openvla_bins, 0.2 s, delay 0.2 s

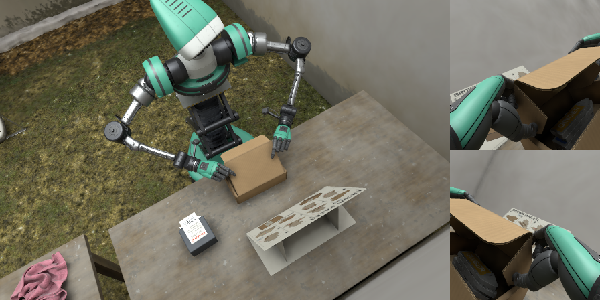R 19 106 1284, 81 43 39, 47 -9 -88, 32, tips 15 14 124, 16 79 125, 6 44 75, -10 40 66, -22 39 60. L 213 18 1315, -25 94 22, 17 -18 97, 32, tips 15 -14 124, 15 -79 125, 6 -43 74, -10 -40 66, -22 -39 60. Base. Camera 2049, -13 -53 -84

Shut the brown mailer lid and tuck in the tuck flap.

124 126 122 134 121 142 82 128 128 128 128 128 128 128 128 128 128 128 128 128 128 128 128 128 128 128 128 128 79 128 128 128 128 128 128 128 128 128 128 128 128 128 128 128 128 128 128
